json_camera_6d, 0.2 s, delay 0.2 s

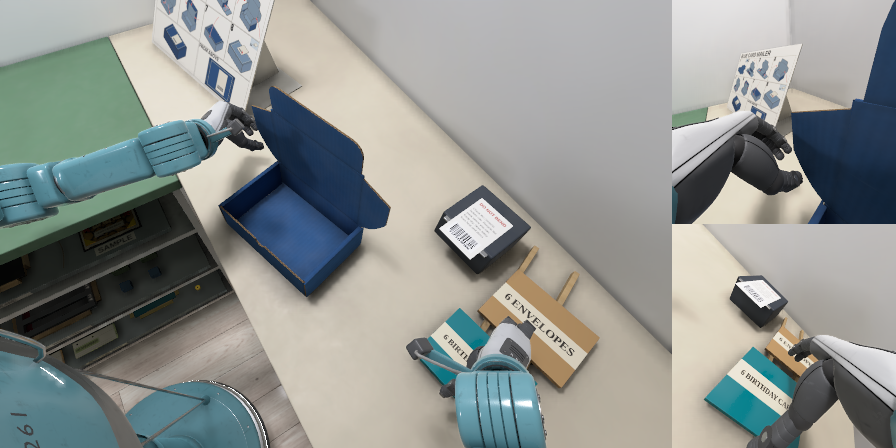R 210 201 544, -5 49 87, 78 -53 35, 96, tips 15 -23 117, 21 117 117, 4 119 117. L -161 -174 724, 53 16 84, 36 85 -39, 29, tips 15 -25 125, 21 -69 125, 4 -69 125. Base. Camera 644, 2 -51 -86
{"right": {"position": [0.210, 0.201, 0.544], "rotation": [-0.628, -0.693, 0.355, 0.776, -0.527, 0.345], "gripper": 0.096, "thumb": [0.015, -0.023, 0.117], "index": [0.021, 0.117, 0.117], "middle": [0.004, 0.119, 0.117]}, "left": {"position": [-0.161, -0.174, 0.724], "rotation": [0.769, -0.506, -0.391, 0.362, 0.848, -0.387], "gripper": 0.029, "thumb": [0.015, -0.025, 0.125], "index": [0.021, -0.069, 0.125], "middle": [0.004, -0.069, 0.125]}, "base": [0.000, 0.000, 0.000]}

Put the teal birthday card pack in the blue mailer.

{"right": {"position": [0.224, 0.208, 0.541], "rotation": [-0.622, -0.682, 0.385, 0.782, -0.523, 0.339], "gripper": 0.096, "thumb": [0.015, -0.026, 0.115], "index": [0.021, 0.120, 0.116], "middle": [0.004, 0.120, 0.117]}, "left": {"position": [-0.161, -0.174, 0.724], "rotation": [0.769, -0.507, -0.390, 0.362, 0.848, -0.388], "gripper": 0.030, "thumb": [0.015, -0.024, 0.124], "index": [0.021, -0.069, 0.125], "middle": [0.004, -0.068, 0.125]}, "base": [0.000, 0.000, 0.000]}
